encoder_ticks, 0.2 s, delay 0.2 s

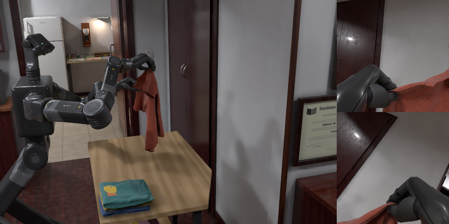R joints 91 43 -59 112 35 -56 57, 569 -90 522, 70 33 -63, 60 19 77, 0, tips 15 41 124, 21 52 126, 4 48 126, -12 46 122, -28 48 109. L joints 47 33 -45 128 -14 -73 95, 540 106 374, 80 -41 -43, -59 -48 -65, 0, tips 13 -43 125, 21 -52 126, 3 -51 126, -13 -47 122, -28 -49 109. Torso joints 310. Base. Camera 208 -1812 834, 24 92 -30, 97 -26 -3
3078,2532,1379,3317,2451,1406,2700,0,15,41,124,21,52,126,4,48,126,-12,46,122,-28,48,109,2585,2423,1538,3503,1891,1223,3129,0,13,-43,125,21,-52,126,3,-51,126,-13,-47,122,-28,-49,109,310,0,0,2048

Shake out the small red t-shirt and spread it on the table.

3057,2549,1378,3313,2437,1426,2699,0,20,80,101,19,28,114,5,35,119,-12,46,122,-28,48,109,2698,2500,1544,3462,2068,1299,3000,0,21,-83,101,19,-26,114,5,-39,119,-13,-47,122,-28,-50,109,310,0,0,2048
